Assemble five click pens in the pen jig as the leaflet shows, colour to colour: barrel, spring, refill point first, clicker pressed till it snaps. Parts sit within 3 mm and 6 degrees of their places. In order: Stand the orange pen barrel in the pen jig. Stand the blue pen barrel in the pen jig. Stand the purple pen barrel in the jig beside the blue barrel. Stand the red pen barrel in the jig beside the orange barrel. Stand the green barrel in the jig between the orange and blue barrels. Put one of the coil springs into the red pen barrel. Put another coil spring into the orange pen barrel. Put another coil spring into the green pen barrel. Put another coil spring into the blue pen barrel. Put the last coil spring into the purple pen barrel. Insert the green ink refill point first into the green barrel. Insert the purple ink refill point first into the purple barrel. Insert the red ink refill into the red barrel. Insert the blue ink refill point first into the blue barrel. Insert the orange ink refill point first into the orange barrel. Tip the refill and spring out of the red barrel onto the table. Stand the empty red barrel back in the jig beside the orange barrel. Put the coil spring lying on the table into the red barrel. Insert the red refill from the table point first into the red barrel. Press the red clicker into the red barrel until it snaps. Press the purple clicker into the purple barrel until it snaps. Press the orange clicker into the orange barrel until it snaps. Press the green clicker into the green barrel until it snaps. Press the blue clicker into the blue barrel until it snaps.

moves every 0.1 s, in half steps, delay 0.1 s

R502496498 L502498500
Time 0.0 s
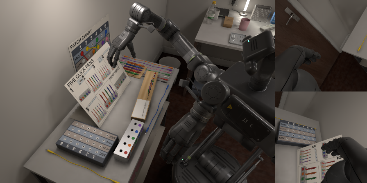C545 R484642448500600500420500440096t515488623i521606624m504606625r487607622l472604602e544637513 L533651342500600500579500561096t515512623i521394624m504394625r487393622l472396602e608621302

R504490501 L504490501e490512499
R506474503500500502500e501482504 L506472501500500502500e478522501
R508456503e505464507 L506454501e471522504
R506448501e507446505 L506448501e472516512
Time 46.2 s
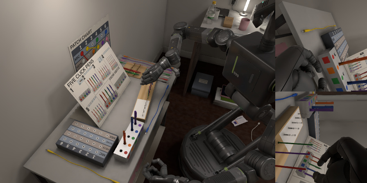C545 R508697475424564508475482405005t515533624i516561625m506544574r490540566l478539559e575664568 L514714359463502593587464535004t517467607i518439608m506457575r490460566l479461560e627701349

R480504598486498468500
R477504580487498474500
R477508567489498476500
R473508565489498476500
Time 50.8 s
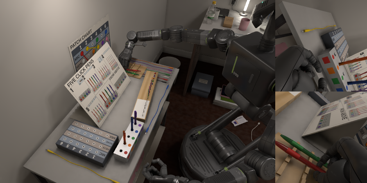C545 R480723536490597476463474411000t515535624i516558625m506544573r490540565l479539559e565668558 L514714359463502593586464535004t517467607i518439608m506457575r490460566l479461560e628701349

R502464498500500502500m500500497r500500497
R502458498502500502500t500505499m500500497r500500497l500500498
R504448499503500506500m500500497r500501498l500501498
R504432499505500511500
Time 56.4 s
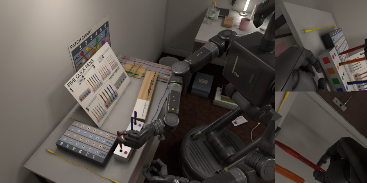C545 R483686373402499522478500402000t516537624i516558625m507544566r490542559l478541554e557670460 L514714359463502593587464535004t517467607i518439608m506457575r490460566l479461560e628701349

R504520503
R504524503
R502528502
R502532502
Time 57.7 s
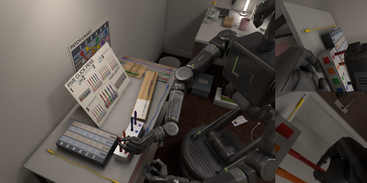C545 R483697373403494522478499402000t516537624i516558625m507544566r490542559l478541554e562676457 L514714359463502593587464535004t517467607i518439608m506457575r490460566l479461560e628701349

R502500502t500498500i500502500
hold
hold
Rt500498500m500500502r500500502l500499501
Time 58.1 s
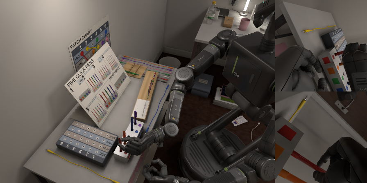C545 R483698373403494522478499402002t515535624i516560625m507544566r490542559l478541554e563676456 L514714359463502593587464535004t517467607i518439608m506457575r490460566l479461560e628701349

R504496503
R520496501m500500502l500500503
R538496501498500500500m500500502r500500502
R548492521497500495500i500501500m500500502l500500503e470504540
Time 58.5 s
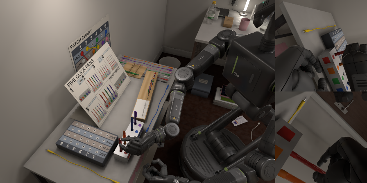C545 R485698372403494522478499402004t515533624i516560625m507544568r490541561l478540556e562677457 L514714359463502593587464535004t517467607i518439608m506457575r490460566l479461560e628701349

R548486547493500489500m500500502r500500502e454502570
R548480579493500481500m500500502r500500502e444502599
R549474598491500477500m500500502e448502612
R550474608489500474500m500500502r500500502l501499501e456500615
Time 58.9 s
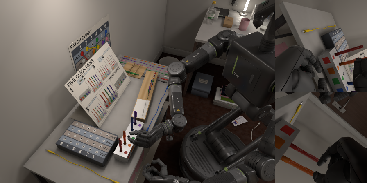C545 R495696382402504521479496402004t515533624i516561625m507544571r490541564l478540558e554677470 L514714359463502593587464535004t517467607i518439608m506457575r490460566l479461560e628701349

R552474610489500474500m500500502r500499501e466498612
R550472608489500474500m499500502r500499501e477498608
R552474610489500474500e484496605
R550474610489500474500m500500501
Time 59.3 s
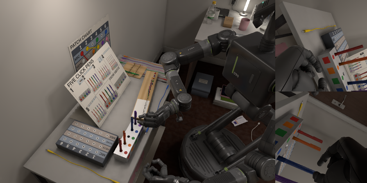C545 R505692403404523519479493403004t515533624i516561625m506544573r490540565l479539559e547677493 L515714359463502593587464535004t517467607i518439608m506457575r490460566l479461560e628701349

R550474610489502474500m500500501
R547474611490502472500
R543476613488500472500e511484611
R526480617488500472500e520476622
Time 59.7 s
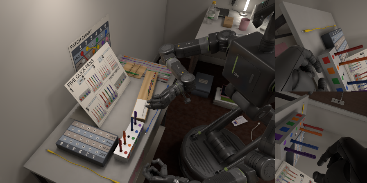C545 R515688424410541516478489403004t515533624i516561625m506544574r490540566l479539559e547676513 L514714359463502593587464535004t517467607i518439608m506457575r490460566l479461560e628701349

R510486620488500470500e530466633
R488494617490500470500e544460637
R470498617490500472500e558454637
R458502613488500472500e568448624
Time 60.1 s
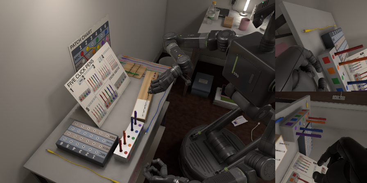C545 R516687447420558512476486404004t515533624i516561625m506544574r490540566l479539559e552670539 L514714359463502593587464535004t517467607i518439608m506457575r490460566l479461560e628701349

R454504613488500472500
R451502610489500474500
R451502610489500474500
R451502610489500474500
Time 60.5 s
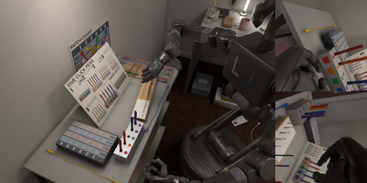C545 R507689469432573507474484405004t515533624i516561625m506544574r490540566l479539559e567660562 L514714359463502593587464535004t517467607i518439608m506457575r490460566l479461560e627701349

R451504608487498474500
R451504608488498472500
R451504610490500472500
R451504610489500474500
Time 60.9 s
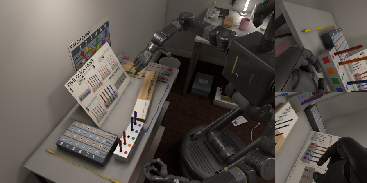C545 R498690491446584500471481406004t515533624i516561625m506544574r490540566l479539559e579653573 L514714359463502593587464535004t517467607i518439608m506457575r490460566l479461560e627701349

R451504606489498474500
R451504606487498474500
R451504606487498474500
R451506606489498474500
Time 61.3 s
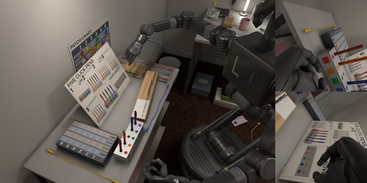C545 R488692513462592493468479408004t515533624i516561625m506544574r490540566l479539559e581652574 L514714359463502593586464535004t517467607i518439608m506457575r490460566l479461560e627701349

R454514603490498472500
R463542580488498472500e445524456
R474572555488500472500e442524452
R486584528491500477500e450530453
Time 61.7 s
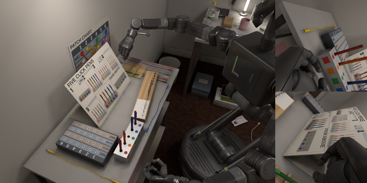C545 R480698531480597483465477409004t515533624i516561625m506544574r490540566l479539559e573656568 L514714359463503593586464535004t517467607i518439608m506457575r490460566l479461560e627701349

R495578509496500481500
R500560498497500490500
R501540496
R500518498
